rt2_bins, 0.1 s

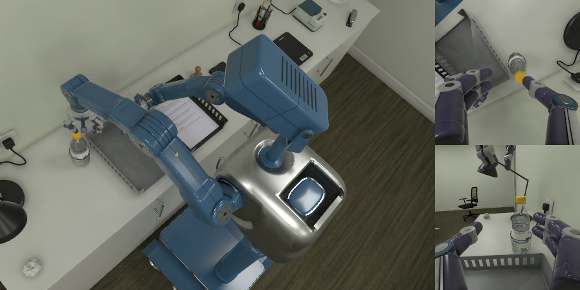R 621 168 208, -1 100 0, 100 1 -2, 78, tips 0 -48 145, 12 47 146, -12 47 146. L 609 306 320, -1 -2 -100, 57 82 -3, 46, tips 0 32 145, 12 -31 147, -12 -32 147. Camera -5 667 1501, 19 -49 -85, -71 -67 23

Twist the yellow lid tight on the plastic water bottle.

0 128 128 128 128 128 128 98 128 128 128 128 128 128 128 128 128 125 127 130 128 128 128 160 128 128 128 128 128 128 128 128 128
